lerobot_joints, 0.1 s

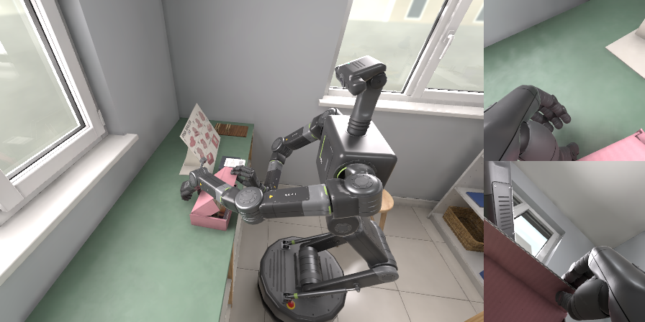R joints 42 25 -97 93 -98 -100 105, 445 -63 922, 98 -6 17, -16 8 98, 0, tips 15 45 123, 19 57 126, 3 56 126, -13 56 122, -28 51 109. L joints 74 3 -86 44 69 -46 49, 636 -46 785, -19 -33 -93, -98 6 18, 28, tips 15 -27 124, 21 -70 125, 4 -70 125, -13 -71 122, -28 -72 109. Torso joints 276. Base. Camera 320 717 1611, 9 -79 -61, -99 -14 3
{"right_j1.pos": 41.5, "right_j2.pos": 25.1, "right_j3.pos": -96.5, "right_j4.pos": 92.7, "right_j5.pos": -97.9, "right_j6.pos": -99.5, "right_j7.pos": 105.3, "right_grip.pos": 0, "right_thumb_x.pos": 14.6, "right_thumb_y.pos": 45.3, "right_thumb_z.pos": 122.9, "right_index_x.pos": 18.8, "right_index_y.pos": 57.1, "right_index_z.pos": 125.7, "right_middle_x.pos": 3.0, "right_middle_y.pos": 56.3, "right_middle_z.pos": 126.2, "right_ring_x.pos": -13.4, "right_ring_y.pos": 55.8, "right_ring_z.pos": 122.3, "right_little_x.pos": -27.7, "right_little_y.pos": 50.8, "right_little_z.pos": 109.4, "left_j1.pos": 73.7, "left_j2.pos": 3.0, "left_j3.pos": -85.8, "left_j4.pos": 43.6, "left_j5.pos": 68.9, "left_j6.pos": -46.3, "left_j7.pos": 48.8, "left_grip.pos": 29, "left_thumb_x.pos": 15.0, "left_thumb_y.pos": -26.9, "left_thumb_z.pos": 124.1, "left_index_x.pos": 20.6, "left_index_y.pos": -70.3, "left_index_z.pos": 125.4, "left_middle_x.pos": 3.8, "left_middle_y.pos": -70.0, "left_middle_z.pos": 125.3, "left_ring_x.pos": -12.5, "left_ring_y.pos": -70.8, "left_ring_z.pos": 121.8, "left_little_x.pos": -27.6, "left_little_y.pos": -72.3, "left_little_z.pos": 109.2, "t1.pos": 276.1, "forward.pos": 0.0, "left.pos": 0.0, "turn_left.pos": 0.0}

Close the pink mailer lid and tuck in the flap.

{"right_j1.pos": 39.9, "right_j2.pos": 21.9, "right_j3.pos": -93.2, "right_j4.pos": 82.5, "right_j5.pos": -104.0, "right_j6.pos": -101.0, "right_j7.pos": 111.6, "right_grip.pos": 0, "right_thumb_x.pos": 19.3, "right_thumb_y.pos": 73.8, "right_thumb_z.pos": 107.4, "right_index_x.pos": 19.6, "right_index_y.pos": 37.9, "right_index_z.pos": 117.4, "right_middle_x.pos": 4.3, "right_middle_y.pos": 43.8, "right_middle_z.pos": 120.1, "right_ring_x.pos": -12.3, "right_ring_y.pos": 49.1, "right_ring_z.pos": 119.5, "right_little_x.pos": -27.7, "right_little_y.pos": 50.7, "right_little_z.pos": 109.4, "left_j1.pos": 73.7, "left_j2.pos": 3.5, "left_j3.pos": -86.2, "left_j4.pos": 45.1, "left_j5.pos": 68.0, "left_j6.pos": -46.1, "left_j7.pos": 50.3, "left_grip.pos": 46, "left_thumb_x.pos": 14.3, "left_thumb_y.pos": -12.1, "left_thumb_z.pos": 125.0, "left_index_x.pos": 20.6, "left_index_y.pos": -70.3, "left_index_z.pos": 125.4, "left_middle_x.pos": 3.9, "left_middle_y.pos": -70.1, "left_middle_z.pos": 125.3, "left_ring_x.pos": -12.5, "left_ring_y.pos": -70.8, "left_ring_z.pos": 121.7, "left_little_x.pos": -27.9, "left_little_y.pos": -71.9, "left_little_z.pos": 109.2, "t1.pos": 275.4, "forward.pos": 0.1, "left.pos": -0.1, "turn_left.pos": 0.0}
